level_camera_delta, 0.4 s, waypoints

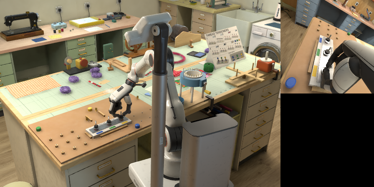R -114 987 1658, 5 99 -11, -92 0 -39, 4, tips 24 48 155, 25 83 157, 9 64 89, -14 60 80, -31 60 72. Base. Camera 1042, 0 45 89, 100 0 0

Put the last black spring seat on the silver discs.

R501480502500502500504t500497500i500502500m500499500r500500500l500500500 B500500500
